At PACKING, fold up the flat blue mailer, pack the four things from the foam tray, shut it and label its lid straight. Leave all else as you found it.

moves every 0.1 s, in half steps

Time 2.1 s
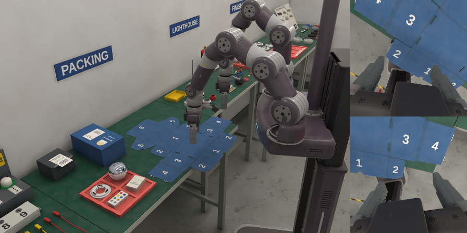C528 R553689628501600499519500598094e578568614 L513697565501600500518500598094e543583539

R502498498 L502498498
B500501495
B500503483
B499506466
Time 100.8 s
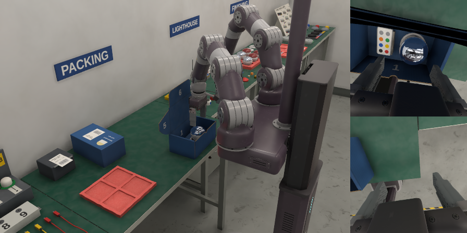C528 R553692650500600500553500585094e571576617 L518698603500600500552500585094e529592558

L485464415
L485476405
L484484399
L485486405
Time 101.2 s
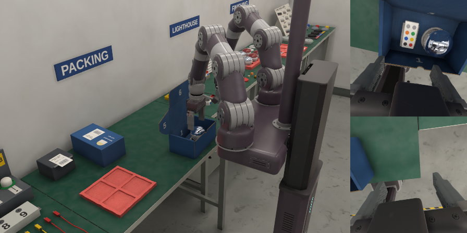C528 R552692650500600500553500585094e571576617 L515694584500600501552500585094e527580547

L490490439
hold
hold
hold
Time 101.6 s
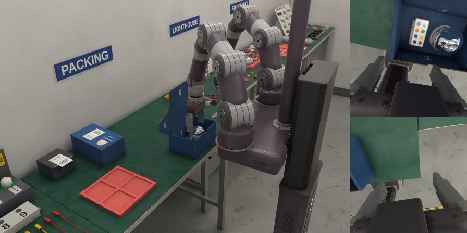C528 R552692650500600500553500585094e571576617 L514693580500600500552500585094e526577543

L501498496 B499499500
B495493501
B486483502
B475470503
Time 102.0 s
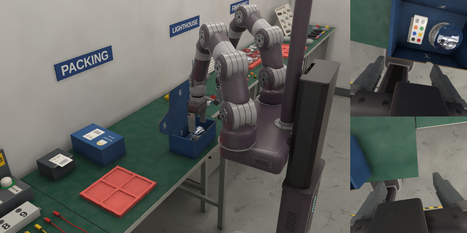C528 R556692651501600500552499585094e574576618 L518693580501600500552500586094e530577544

B468461503
B464456503
B463456503
B467460504
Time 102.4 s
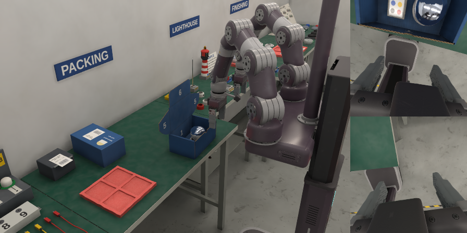C528 R577692658500600500552500586094e595576625 L540693587500600500551501586094e552577550

B474468503
B483479502
B493491501
hold
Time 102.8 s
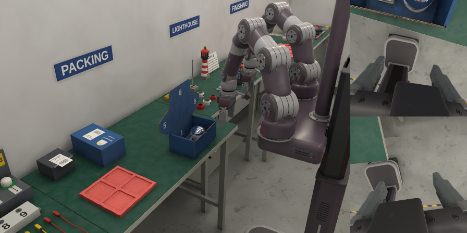C528 R588692662499600500551500586094e606576629 L551692590499600500550501586094e563577554

hold
hold
hold
hold
